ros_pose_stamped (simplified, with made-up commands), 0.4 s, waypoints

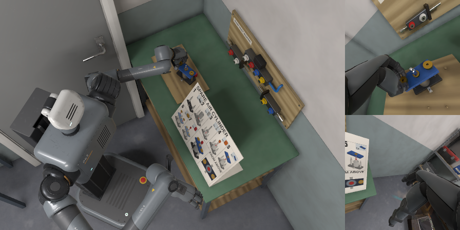R 505 2 296, 0 0 -100, 100 0 0, 96, tips 17 -13 122, 29 106 124, 6 107 125, -18 107 121. L 183 666 110, -1 0 -100, -34 -94 0, 16, tips 18 -32 123, 25 -64 124, 6 -64 124, -13 -40 62. Camera 621 -265 1745, -20 35 -91, 91 41 -4
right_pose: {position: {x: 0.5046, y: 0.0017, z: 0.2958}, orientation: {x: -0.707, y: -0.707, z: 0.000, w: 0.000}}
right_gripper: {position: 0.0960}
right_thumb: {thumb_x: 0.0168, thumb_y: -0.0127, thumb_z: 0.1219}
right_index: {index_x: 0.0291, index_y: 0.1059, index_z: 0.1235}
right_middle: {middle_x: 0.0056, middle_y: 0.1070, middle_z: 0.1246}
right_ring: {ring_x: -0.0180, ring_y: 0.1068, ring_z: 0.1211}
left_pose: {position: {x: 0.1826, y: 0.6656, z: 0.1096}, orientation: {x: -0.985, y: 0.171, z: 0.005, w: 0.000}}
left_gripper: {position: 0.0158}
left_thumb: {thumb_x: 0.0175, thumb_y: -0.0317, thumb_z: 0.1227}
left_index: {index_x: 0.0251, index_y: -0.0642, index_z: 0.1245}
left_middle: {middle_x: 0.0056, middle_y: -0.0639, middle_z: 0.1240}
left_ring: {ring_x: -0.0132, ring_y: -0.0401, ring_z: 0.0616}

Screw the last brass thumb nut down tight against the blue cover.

right_pose: {position: {x: 0.5050, y: 0.0022, z: 0.2955}, orientation: {x: -0.707, y: -0.707, z: 0.000, w: 0.000}}
left_pose: {position: {x: 0.1802, y: 0.6673, z: 0.1104}, orientation: {x: -0.851, y: 0.524, z: 0.002, w: 0.006}}
left_gripper: {position: 0.0018}
left_thumb: {thumb_x: 0.0175, thumb_y: -0.0375, thumb_z: 0.1218}
left_index: {index_x: 0.0251, index_y: -0.0610, index_z: 0.1235}
left_middle: {middle_x: 0.0056, middle_y: -0.0608, middle_z: 0.1230}
left_ring: {ring_x: -0.0132, ring_y: -0.0411, ring_z: 0.0598}
